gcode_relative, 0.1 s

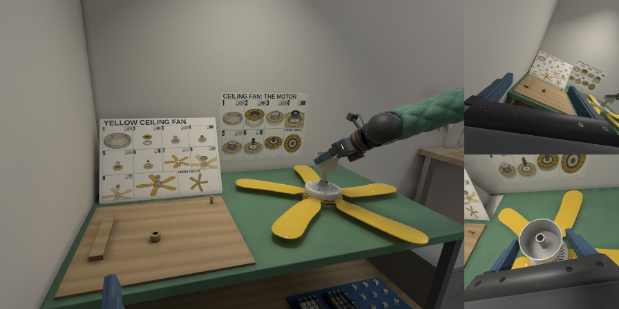R 608 -530 164, 76 -18 -63, -23 -97 0, 92. L 508 285 213, 91 -41 8, -42 -89 20, 110. Base. Camera 277 292 416, 66 -69 -29, -72 -69 3

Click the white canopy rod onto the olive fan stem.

T1 G91 G1 X-7.8 Y2.1 Z12.6 A0.4 B0.2 C0.0 S110.0
